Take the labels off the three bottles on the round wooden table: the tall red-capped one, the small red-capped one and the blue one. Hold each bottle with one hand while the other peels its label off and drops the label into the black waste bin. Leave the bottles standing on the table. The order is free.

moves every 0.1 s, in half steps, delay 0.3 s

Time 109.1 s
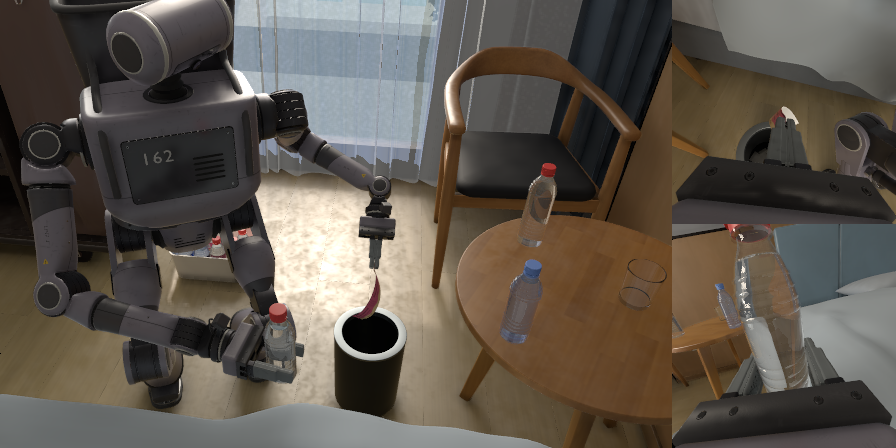C537 R482720429596503473473501404054e361713466 L528760543495565424400499505001e468700613

hold
hold
hold
hold
hold
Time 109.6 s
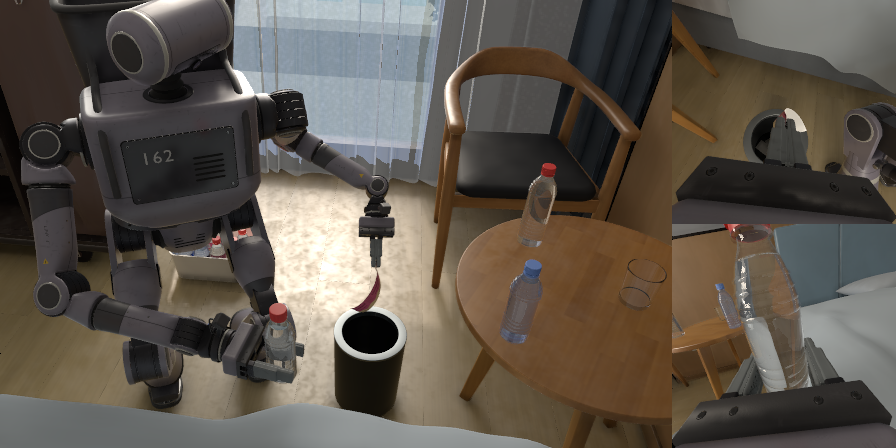C537 R482720429596503473473501404054e361713466 L529763547498567426400500502001e468699614

hold
hold
hold
hold
hold
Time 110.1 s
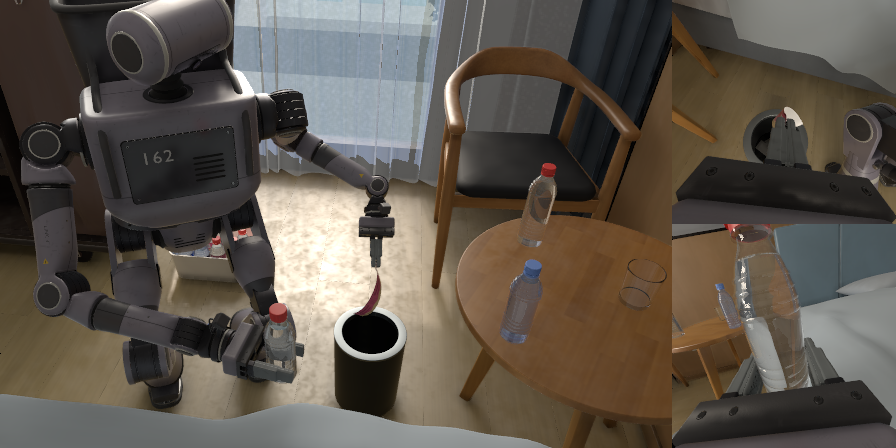C537 R482720429596503473473501404054e361713466 L529763547498567426400500502001e468699614

hold
hold
hold
hold
L502510499
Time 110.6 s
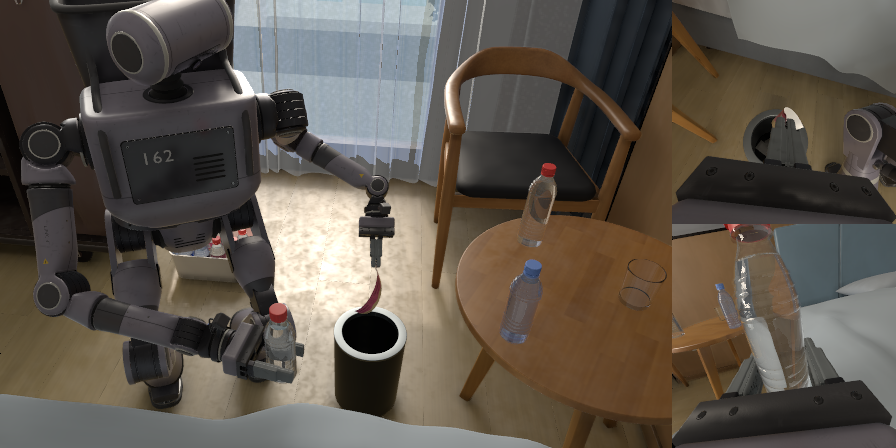C537 R482720429596503473473501404054e361713466 L529763546498567426400500502001e468699614

L506522499
L509542500
L512558500
L513568499
L516572500
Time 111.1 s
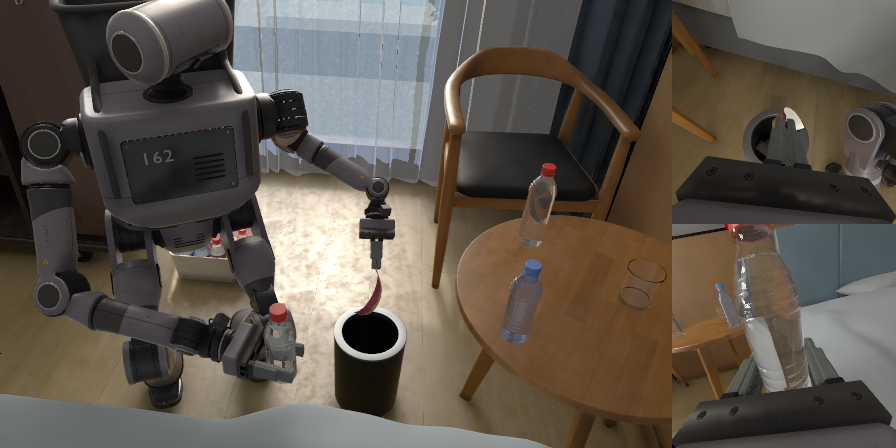C537 R482720429596503473473501404054e361713466 L530768546498567425400500502001e469702612

L516570500
L513564499
L509546500
L507530501
L503514501
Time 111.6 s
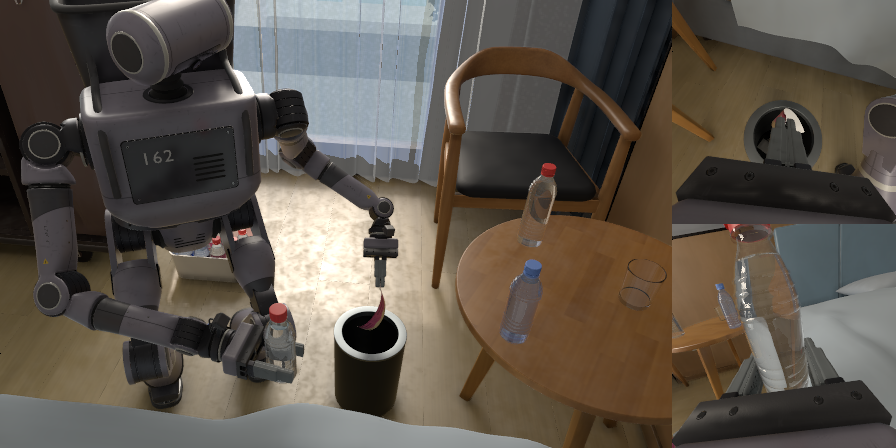C537 R482720429596503473473501404054e361713467 L534786546498566425400500502001e476711603

L500504500502500499540
L500500500500500500540
L500500500500498500540
L500500500500498500540
L500500500500500500536
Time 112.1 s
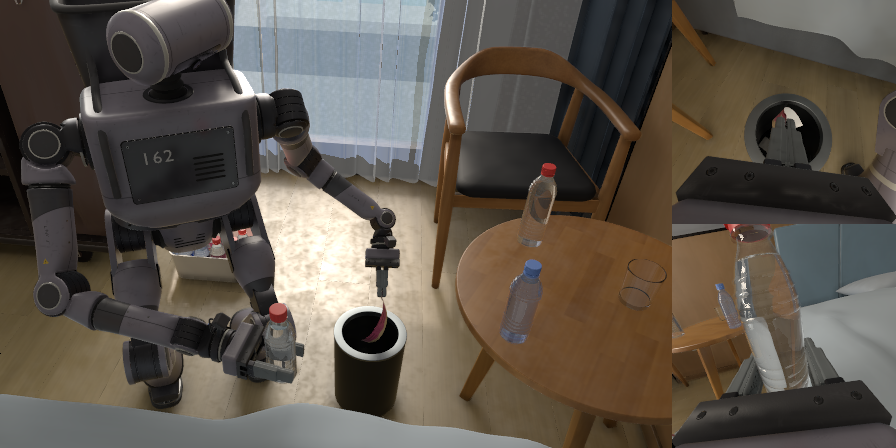C537 R482720429596503473473501404054e361713466 L534790546498567426400500503001e478712601

hold
hold
hold
hold
hold
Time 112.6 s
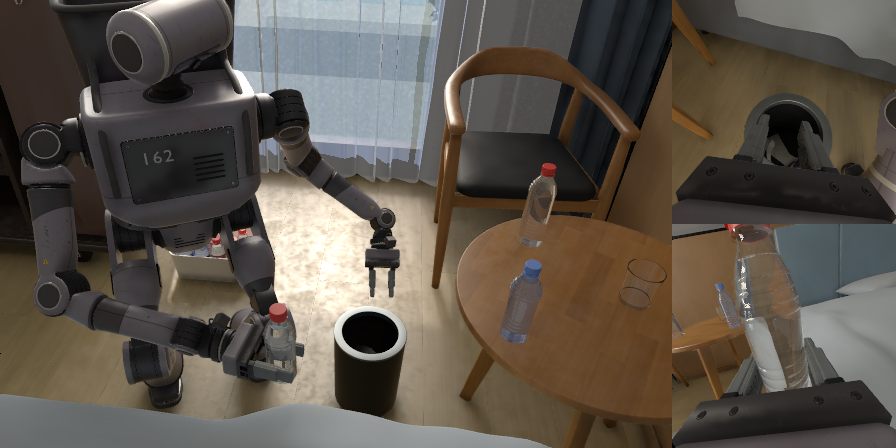C537 R482720429596503473473501404054e361713466 L534790546498567426400500502057e478712601

hold
hold
hold
L500488500
L500472500
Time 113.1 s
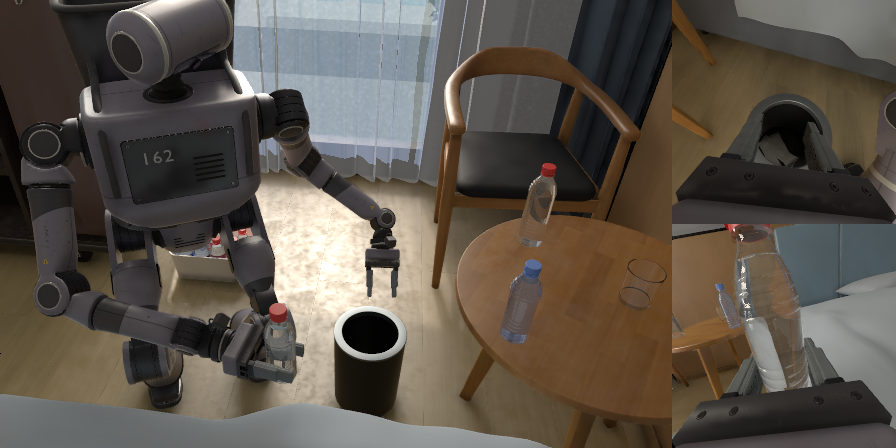C537 R482720429596503473473501404054e361713466 L534790546498567426400500502057e478712601

L499450503e483482523
R500498500498500501500 L497432499
L495418491500502500500
L489412481498504501500
R500500500 L482414464498506501500
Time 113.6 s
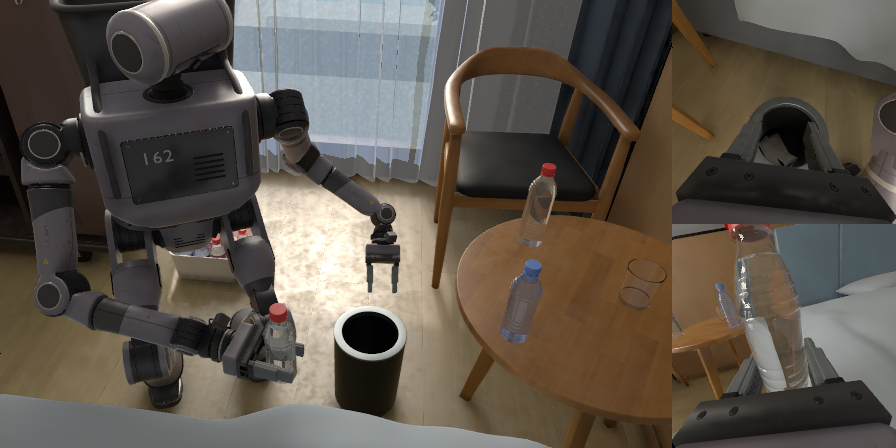C537 R482720429596503473473500404054e361713467 L534780546499567426400500502057e475708606

L475420450498510501500
L469428435498512501500
L465434428498514501500
L463434425498514501500e521498500
L461434425498514501500
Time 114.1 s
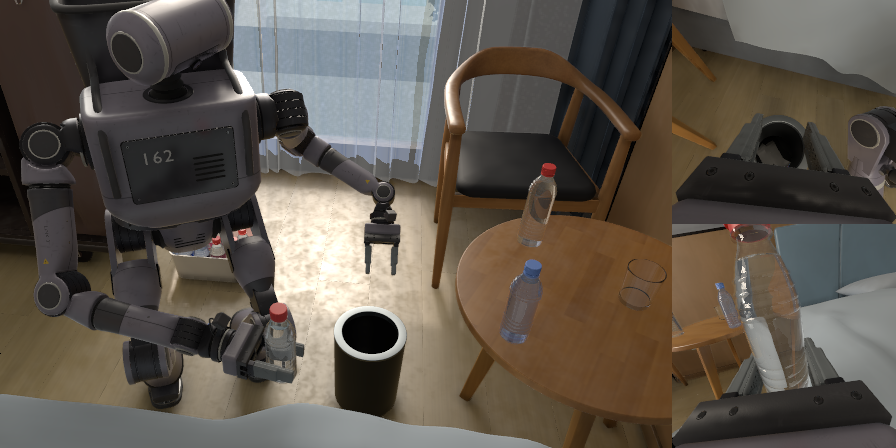C537 R482720429596503473473500404054e361713467 L529758535493567426400500509057e475700613

L463434425497514499500
L464436426498514501500
L464436426496514502500
L463434425496514502500
L463434425498514501500
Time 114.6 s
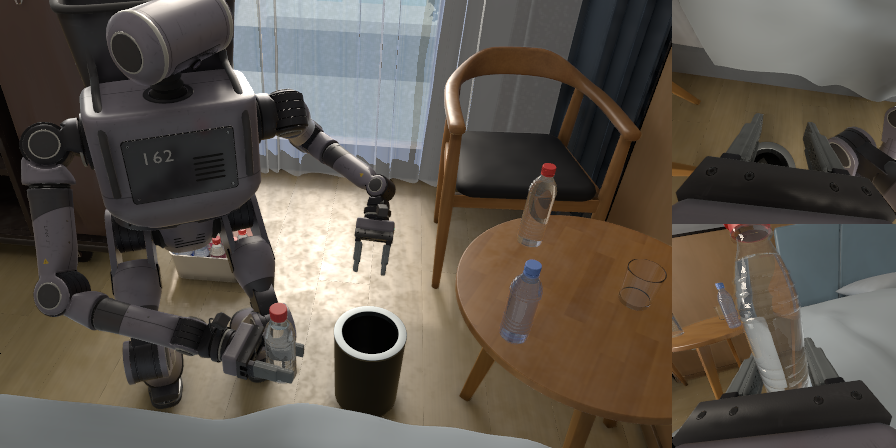C537 R482720429596503473473500404054e361713467 L520742517485566426402500520057e484700612

L464436426498514501500
L463436429498514501500
L462434427498514501500
L464434426498514501500
L464434426498514501500
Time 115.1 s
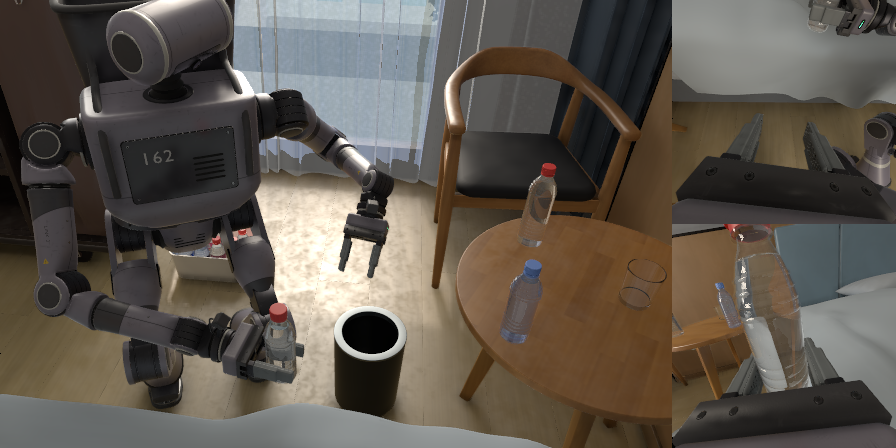C537 R482720429596503473473500404054e361713467 L510725496474564428406499533057e503703601

L464436426498514501500
L465436428498514501500
L466436430498514501500e559478396
L468436429498514501500e544484389
L466436425498514501500e528490382
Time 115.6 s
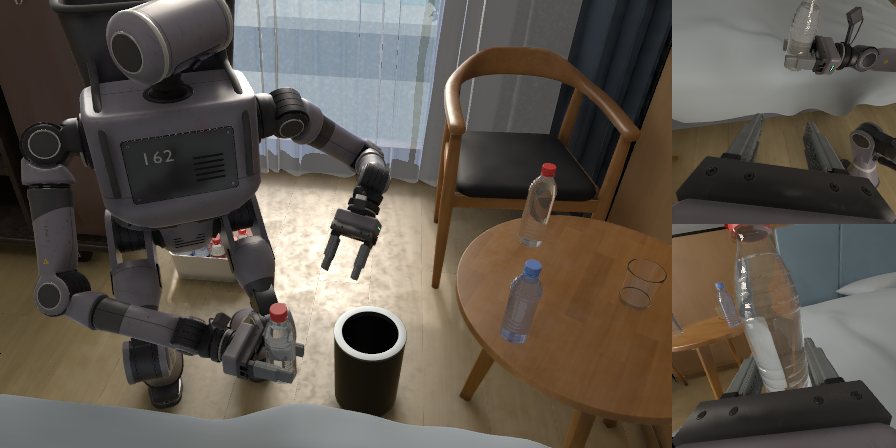C537 R482721429596503473473500404054e361713467 L500707476465564431411500545057e526699578

L464436426496514502500
L463434425496514502500
L464434426498514501500
R500498500 L465440432497512499500
L471448443497510499500
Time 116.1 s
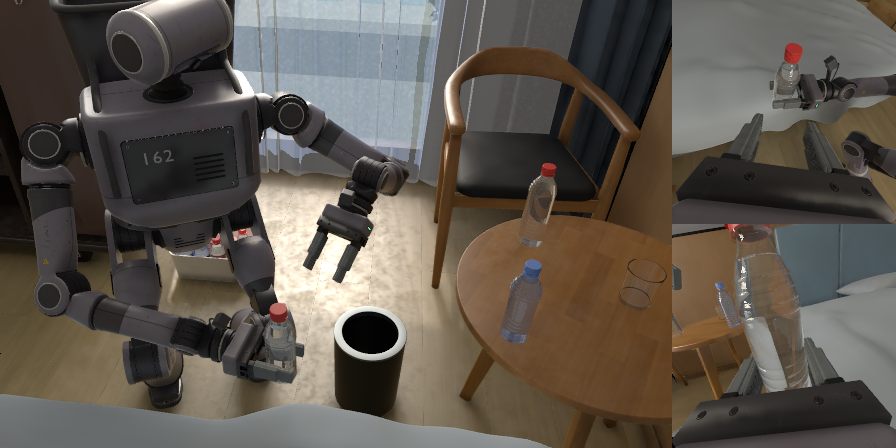C537 R482721429596503473473500404054e361713467 L491690456456563436417500556057e532695546

L480462459498508501500
L487474473498506501500
L493486488
L498494496
hold
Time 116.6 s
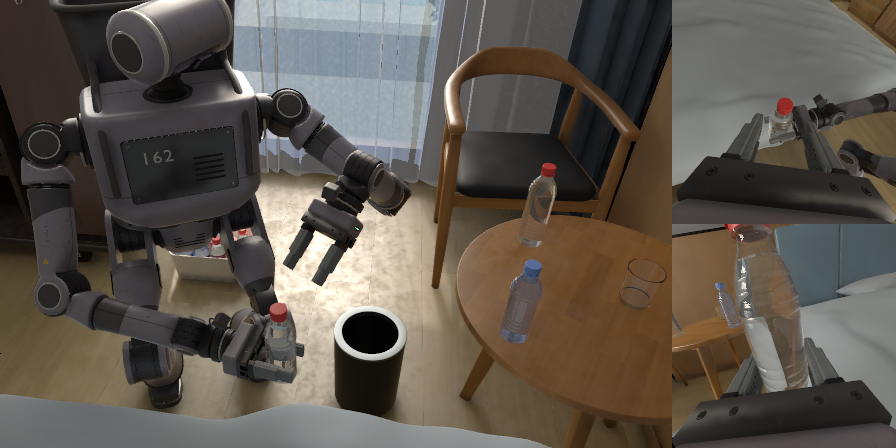C537 R482720429596503473473500404054e361713467 L483676441450562440423500564057e529690525

hold
L494508494
L488516486
L479526478
L473534472
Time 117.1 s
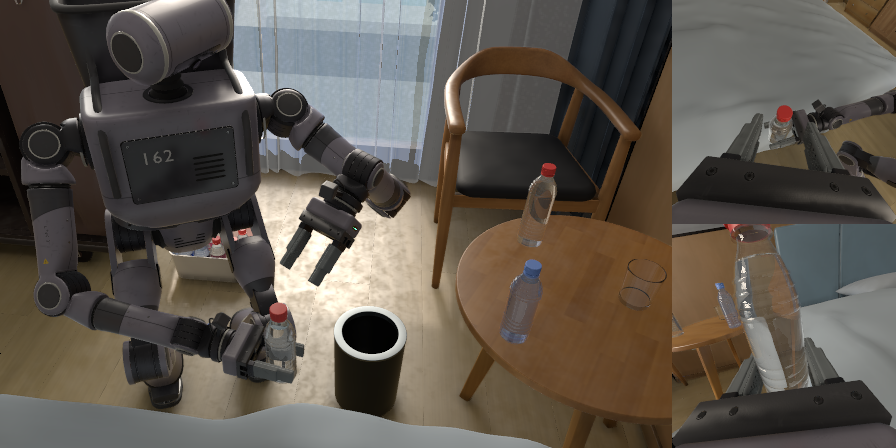C537 R482720429596503473473500404054e361713467 L483676440449562440423500564057e529690524

L471536468
L472534470
L475530475
L481526478
L487518484
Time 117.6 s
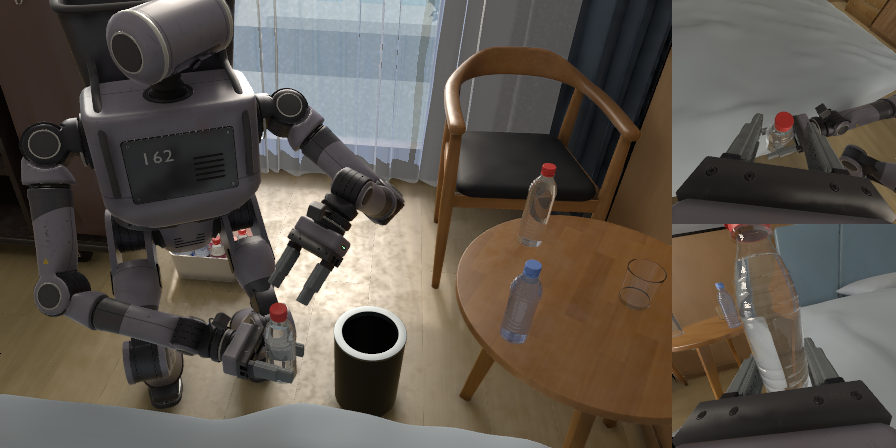C537 R482720429596503473473500404054e361713467 L477684433449562440424500564057e524694520

L492512490
L495504496
L499500498
hold
L500500500500500500465
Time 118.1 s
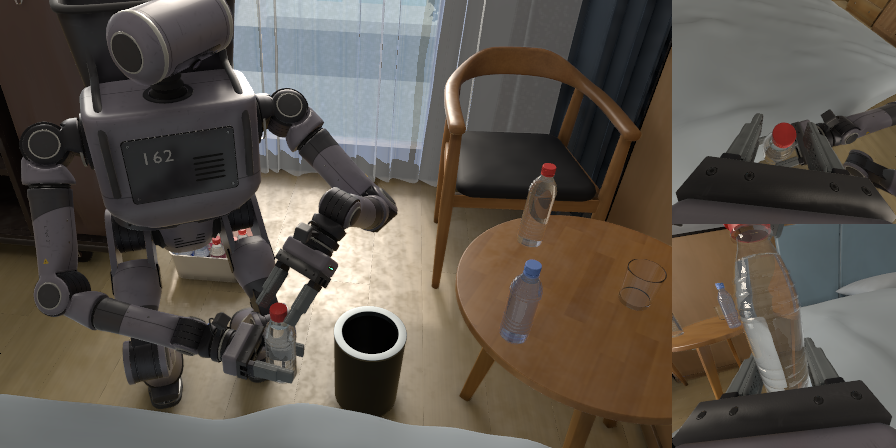C537 R482720429596503473473500404054e361713467 L473689429449562440424500564057e521695518

hold
hold
hold
hold
hold
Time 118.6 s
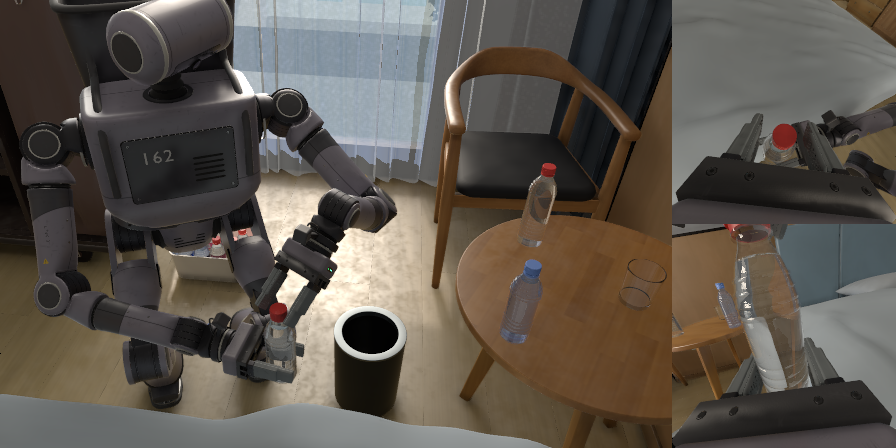C537 R482720429596503473473500404054e361713467 L473689428449562440423500564040e521695518

hold
hold
hold
hold
R500498500500500500534
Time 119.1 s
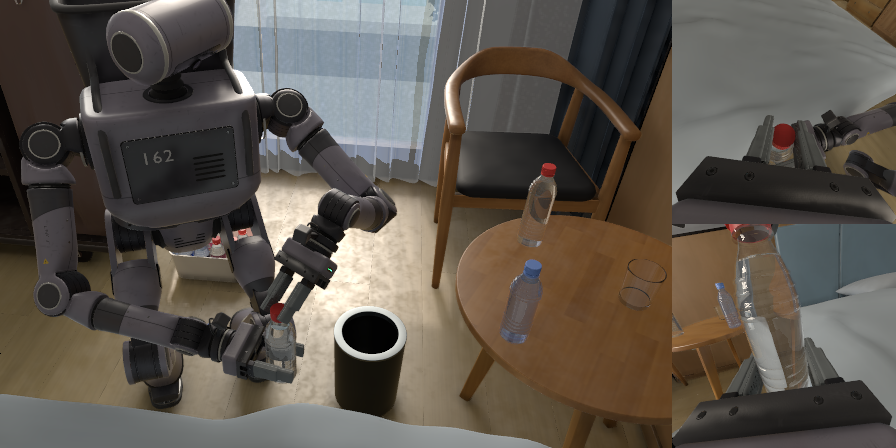C537 R482720429596503473473500404054e361713467 L472689428449562440424500564029e521695518

hold
hold
hold
hold
hold
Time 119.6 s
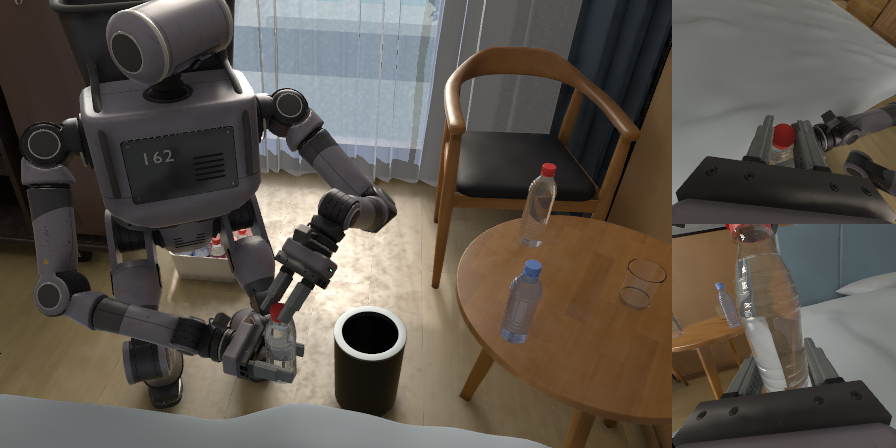C537 R482720429596503473473500404058e361713467 L473689428449562440424500564029e521695518

hold
hold
R494502501
R484500504
R468500508
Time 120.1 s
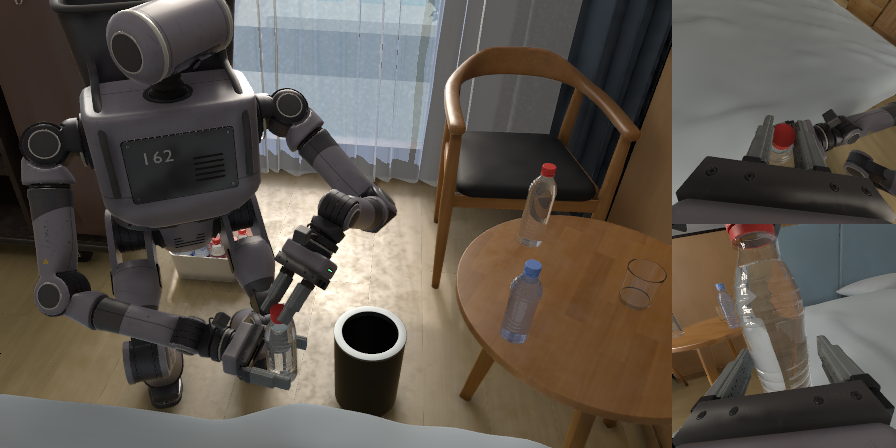C537 R482720429596503473473500404088e361713467 L473690428450562440423500564029e521695518

R453498514
R439498518 L506498503500498500500
R431496520 L516496509500494500500
R431496520 L532496517500490500500e512506525
R435496520 L548496526498484501500e519508538
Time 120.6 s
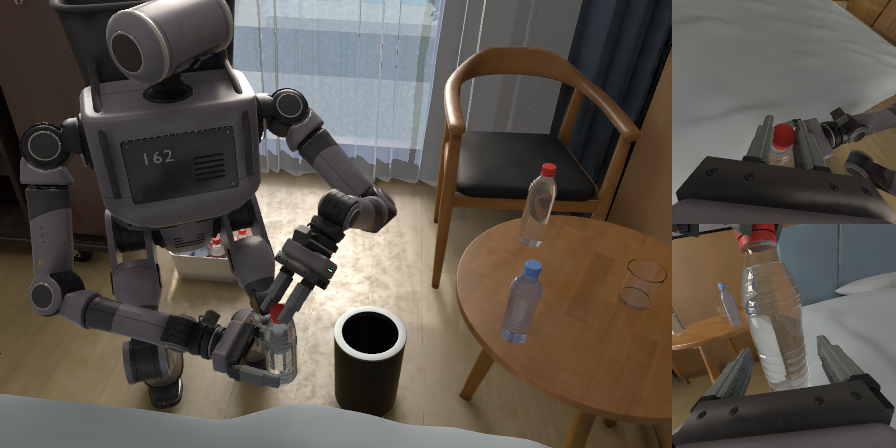C537 R472720431596503473473500404088e352717472 L473689429450562440423500564029e521695518

R447498516 L568496536500478500500
R463498511 L581496544500472500500
R480498504500500500500 L591496548500470500500
L593494549500468500500
R498500501 L596492550500468500500
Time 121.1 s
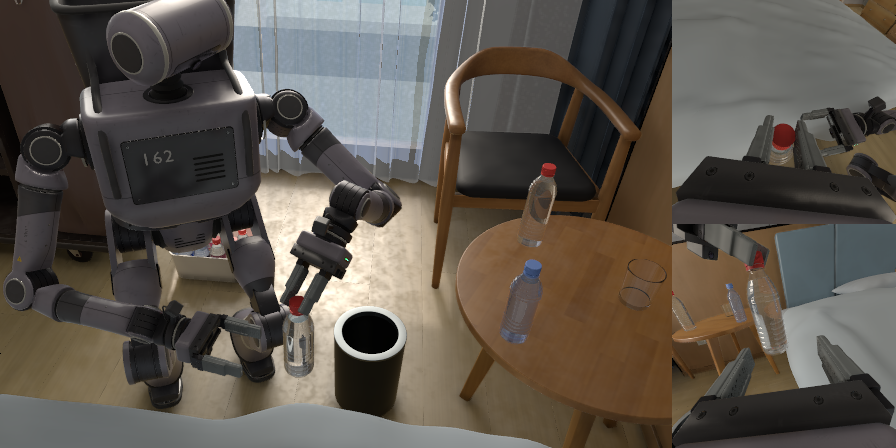C537 R457720436596503473473500404088e336719477 L485689435459562433415500552029e528696530

L596494550500468500500e521486580
L596496550500468500500e516484578
L596496550500468500500e513480577
L597494552500468500500e509478575
L597494552500466500500e501484568
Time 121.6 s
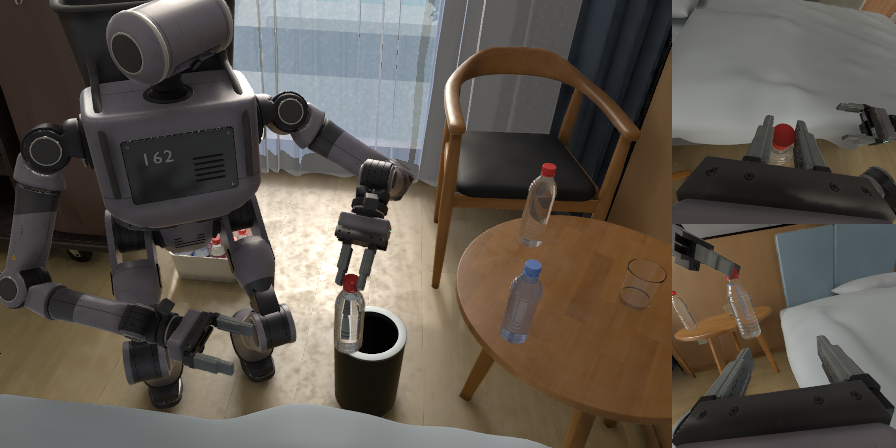C537 R455719436596504473473500404088e335718478 L514687450483561423402500522029e535692553

L597494552502466499500e495492557
L597496552502468499500e489502547
L598498553500466500500
L598500553500466500500
L598500553500466500500
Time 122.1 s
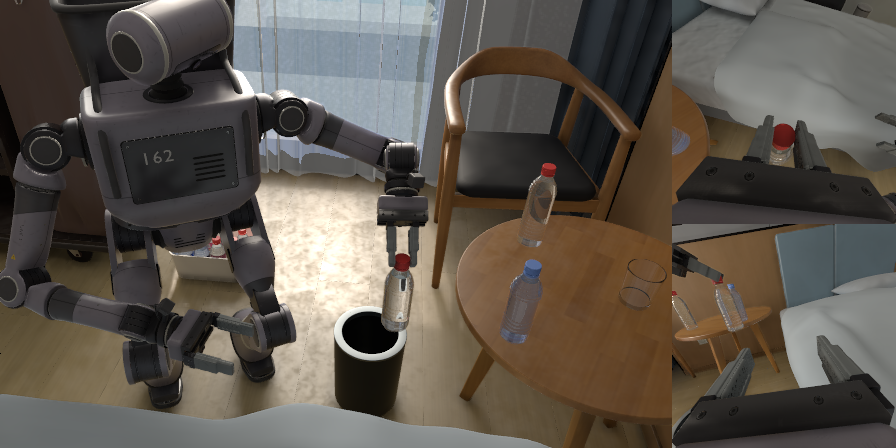C537 R456719436596504473473500404088e335718477 L537686463504561421400500495029e535689570

L600502552500466500500
L600504552500466500500
L598504553500466500500
L598502553500466500500
L599502555502466499500
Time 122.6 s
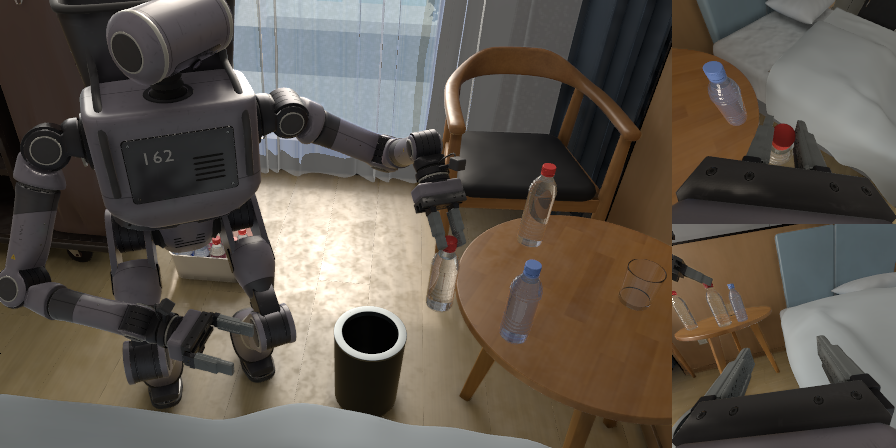C537 R456719436596504473473500404088e335718477 L564686477528561426406500465029e531693576

L596502554502466499500
L591504553499466498500
L581508547499470498500
L571512541500476500500
L553516530500484500500
